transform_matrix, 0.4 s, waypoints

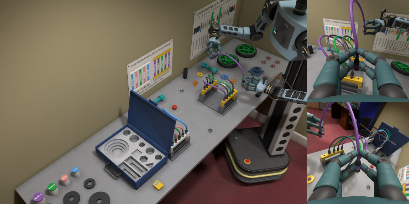R 427 -180 304, 25 90 -36, 93 -12 35, 1, tips 18 -6 132, 19 11 132, -19 12 131, -19 -12 130. L 275 23 237, 73 -68 1, -68 -72 11, 0, tips 19 5 131, 19 -11 132, -19 -15 131, -19 9 131. Base. Camera 1063 1411 1447, -11 -72 -68, -99 15 0
right matrix: -0.268 0.931 0.249 0.427 0.423 -0.118 0.898 -0.180 0.866 0.346 -0.362 0.304; gripper: 0.001; thumb: 0.018 -0.006 0.132; index: 0.019 0.011 0.132; middle: -0.019 0.012 0.131; ring: -0.019 -0.012 0.130
left matrix: 0.068 -0.681 0.729 0.275 0.092 -0.723 -0.685 0.023 0.993 0.114 0.014 0.237; gripper: 0.000; thumb: 0.019 0.005 0.131; index: 0.019 -0.011 0.132; middle: -0.019 -0.015 0.131; ring: -0.019 0.009 0.131
base: 0.000 0.000 0.000

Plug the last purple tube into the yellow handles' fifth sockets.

right matrix: -0.265 0.932 0.247 0.434 0.425 -0.117 0.897 -0.177 0.865 0.343 -0.366 0.302; gripper: 0.000; thumb: 0.018 0.022 0.113; index: 0.019 -0.029 0.103; middle: -0.019 -0.025 0.105; ring: -0.019 0.024 0.106
left matrix: 0.080 -0.682 0.727 0.282 0.090 -0.721 -0.687 0.026 0.993 0.120 0.004 0.235; thumb: 0.019 -0.023 0.113; index: 0.019 0.030 0.102; middle: -0.019 0.025 0.104; ring: -0.019 -0.029 0.103
